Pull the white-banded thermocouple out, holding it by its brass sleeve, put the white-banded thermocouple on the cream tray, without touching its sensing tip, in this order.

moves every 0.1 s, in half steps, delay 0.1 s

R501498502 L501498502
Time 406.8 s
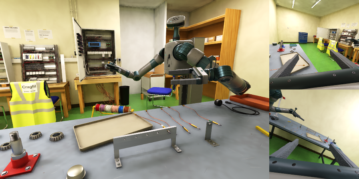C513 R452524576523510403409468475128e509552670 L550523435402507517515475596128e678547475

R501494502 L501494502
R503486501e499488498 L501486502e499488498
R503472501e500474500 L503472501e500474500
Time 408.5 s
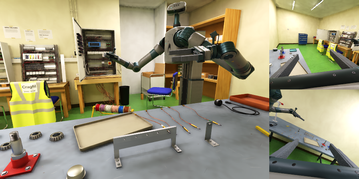C513 R453493576523510403409468475128e508521671 L550493435402507517515475596128e679516474

R501448502e499448498 L501446502e499448498
R501448502e500448500 L501446502e499448498
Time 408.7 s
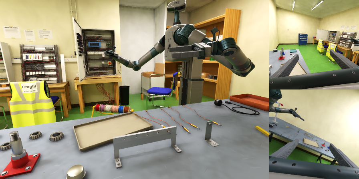C513 R452489576523510403409468475128e508516671 L550489435402507517515475596128e679512474

R503454501e502452499 L501454502e498452501
R504464503e503460498 L503466501e497462506
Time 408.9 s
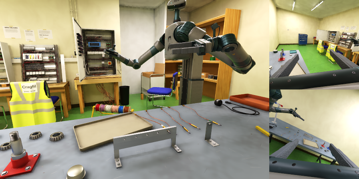C513 R452485576523510403409468475128e509512671 L550484435402507517515475596128e679507474

Re503476498 L504480503e498478505
Le499490503
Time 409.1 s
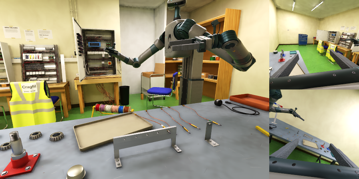C513 R453482576523510403409468475128e509509670 L550481435402507517515475596128e678505475

hold
L501496502
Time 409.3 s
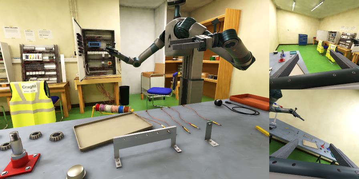C513 R452482576523510403409468475128e509509670 L550481435402507517515475596128e678505475

R501496502
hold
L503498501500500500494
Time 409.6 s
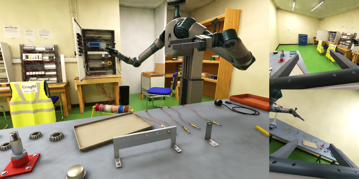C513 R452481576523510403409468475128e509509670 L550481435402507517515475596128e678505475

L501502493502496503500
L498508480505492509491
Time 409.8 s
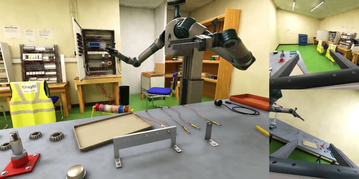C513 R452481576523510403409468475128e509509670 L550481435402507516514475596122e678505475

L495518459510486517500
L490526441513480523494
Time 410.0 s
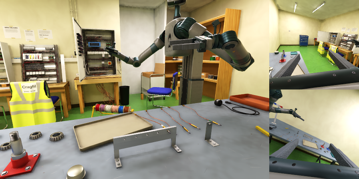C513 R452481576523510403409468475128e509509670 L549482432401502513512473596117e676509477

L488536429516474528500
L483542425516470528495
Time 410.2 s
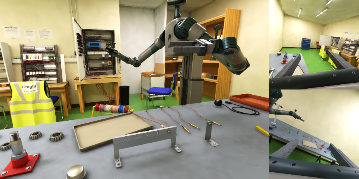C513 R452481576523510403409468475128e509509670 L548485426400494506508470595111e671516480

L484548426517468527500
L483548429519466526495
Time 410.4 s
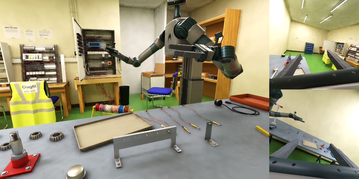C513 R452481576523510403409468475128e509509670 L546490419401485496502465594106e665524485

L483546434518464524500
L485544437519462521494
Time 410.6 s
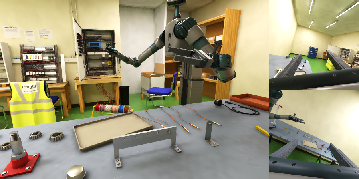C513 R452481576523510403409468475128e509509670 L545494413404478485495460591101e658530490

L487542441519460517500
L488544442518460515494
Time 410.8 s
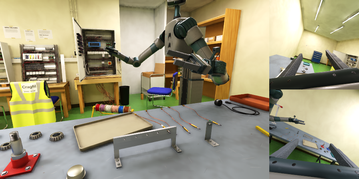C513 R452481576523510403409468475128e509509670 L543499406408473470485453587089e652535494

L490548446519460513500
L490552446520458512495
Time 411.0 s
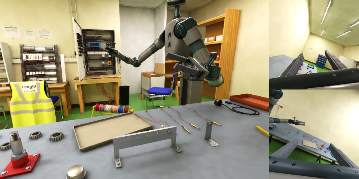C513 R452481576523510403409468475128e509509671 L542502403412472461479449583089e647539498

L489556449521458509500
L489558451521456504494
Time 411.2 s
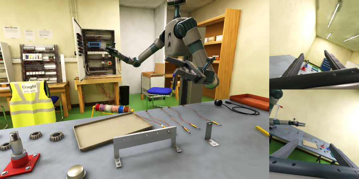C513 R452481576523510403409468475128e509509671 L541507398419472448471443577084e642542502

L487562457519456501500
L486560459516456500495
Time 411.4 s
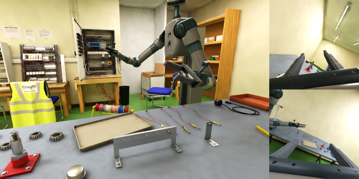C513 R452481576523510403409468475128e509509671 L539514393429476434459437567073e640543503

L485560465514456497500
L483558470511456491494
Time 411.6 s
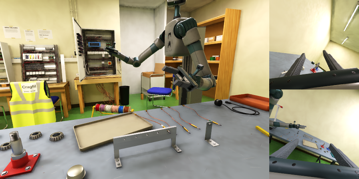C513 R452481576523510403409468475128e509509671 L538517391436478427453436560073e639543501

L482558476510456485500
L481554479513458481495
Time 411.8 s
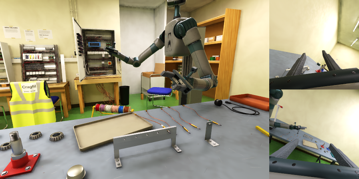C513 R452481576523510403409468475128e509509671 L536522388445482418443436552067e639542496

L479548482515462478500
L479546487518464474494
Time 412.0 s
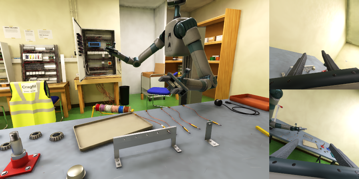C513 R452481576523510403409468475128e509509671 L534527387455489412434438542062e635543493

L480542488521466472500
L482538489523468471495
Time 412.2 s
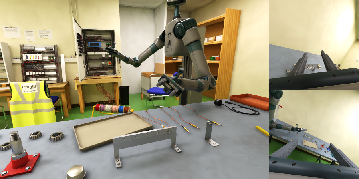C513 R452481576523510403409468475128e509509671 L532531385464497407425442531056e629544491

L483530491525472472500
L486526492525474472495
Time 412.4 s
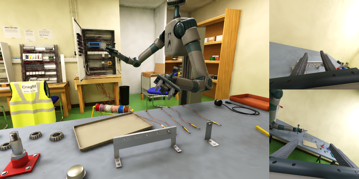C513 R452481576523510403409468475128e509509671 L530534384472506404418447520051e623545488

L487522493528474473500
L487518493531476473494
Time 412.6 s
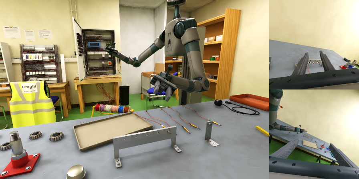C513 R452481576523510403409468475128e509509671 L529537384483518403411454507040e616546486

L488516495534478474500
L491514496534480474495
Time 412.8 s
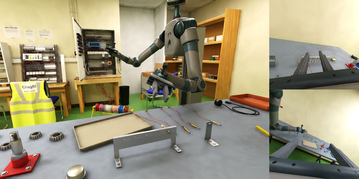C513 R452481576523510403409468475128e509509671 L528538383489526404409460499040e608546484

L494514497536482475500
L495512496536482475495
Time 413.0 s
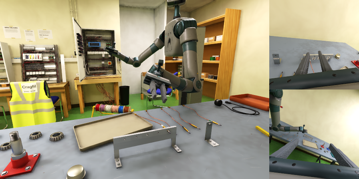C513 R452481576523510403409468475128e509509671 L527539383497537407406468490035e600545482

L497510495537484477500e408480460
L499510498537486477500
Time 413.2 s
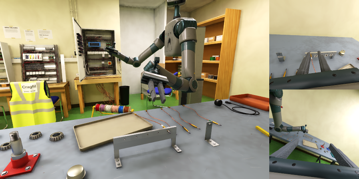C513 R452481576523510403409468475128e509509671 L527540382505546412405476482030e592544479

L502510499540488477500e402476477
L503508498539488480500e386476497
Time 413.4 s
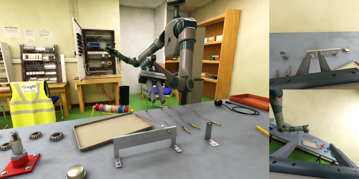C513 R452481576523510403409468475128e509509671 L527542382512556418404485477030e585542476

L506518494536490482500e391478511
L507528487529492486500e411480513
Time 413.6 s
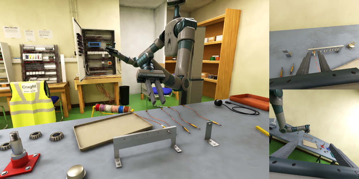C513 R452481576523510403409468475128e509509671 L527543381518564425404494472030e575540477

L510536481518496492500e438488516
L512536477e467494511
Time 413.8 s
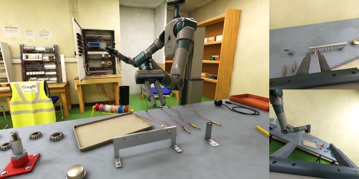C513 R452481576523510403409468475128e509509671 L527546380521568430405499470030e569539478

L511524482
L505512493500500500500
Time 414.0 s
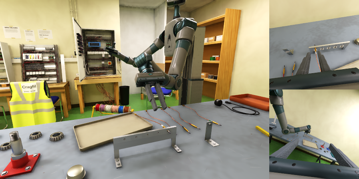C513 R452481576523510403409468475128e509509671 L528549378522569431405500470030e568539479

hold
L501498502
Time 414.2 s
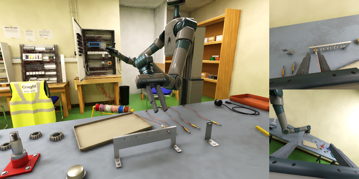C513 R452481576523510403409468475128e509509671 L528550377522569431405500470030e568539479

hold
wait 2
L504496503
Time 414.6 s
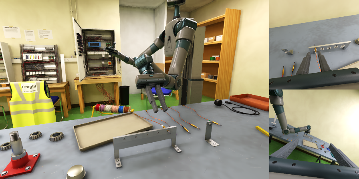C513 R452481576523510403409468475128e509509671 L528549377522569431405500470030e568539479

hold
L504496503
hold
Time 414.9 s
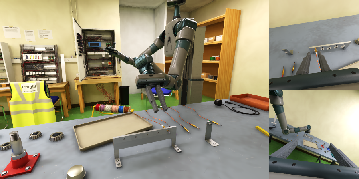C513 R452481576523510403409468475128e509509671 L528549377522569431405500470030e568539479

L503496501
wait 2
L502506492
L504516482
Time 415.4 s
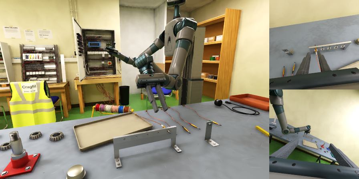C513 R452481576523510403409468475128e509509671 L529549377522569431405500470030e568539479

L505530468
L506540458
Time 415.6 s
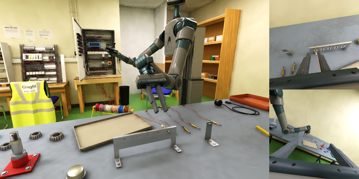C513 R452481576523510403409468475128e509509671 L529551375522569431405500470030e568538478

L507542455
L508540457500500500500
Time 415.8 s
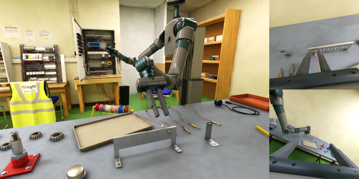C513 R452481576523510403409468475128e509509671 L529555372522569431405500470030e568538476

L508530466
L508522477
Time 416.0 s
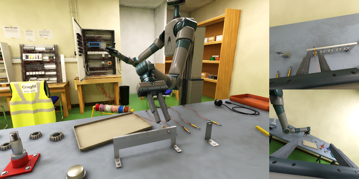C513 R452481576523510403409468475128e509509671 L529558368522569431405500470030e568537475

hold
L504504495
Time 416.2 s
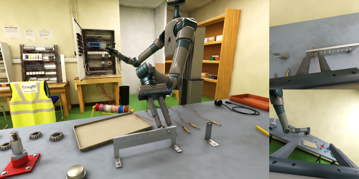C513 R452481576523510403409468475128e509509671 L530560366522569431405500470030e569537474

hold
hold
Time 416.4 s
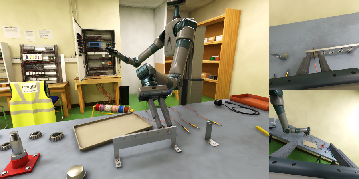C513 R452481576523510403409468475128e509509671 L530561365522569431405500470030e569537474

L501496502
hold
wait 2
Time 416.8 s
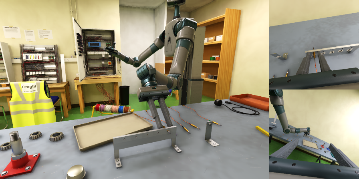C513 R452481576523510403409468475128e509509671 L530561365522569431405500470030e569537474

L499496503
Le502498495
hold
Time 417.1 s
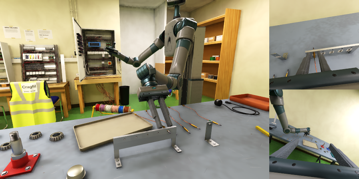C513 R452481576523510403409468475128e509509671 L530561365522569431405500470030e569537474

hold
hold
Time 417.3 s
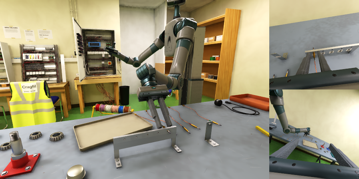C513 R452481576523510403409468475128e509509671 L530561365522569431405500470030e569537473

L503498501500500500470
hold
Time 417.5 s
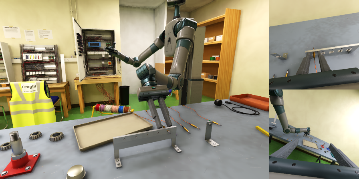C513 R452481576523510403409468475128e509509671 L530561365522569431405500470012e569537473

hold
L501498502
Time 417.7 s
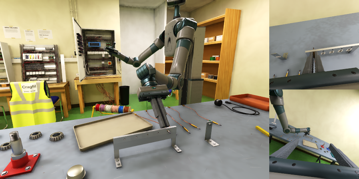C513 R452481576523510403409468475128e509509671 L530561365522569431405500470006e569537473

hold
L499498507
L498498513
L494498522
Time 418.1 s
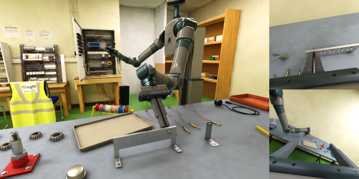C513 R452481576523510403409468475128e509509671 L530561365522569431405500470006e570537474

L493498532
L489498541
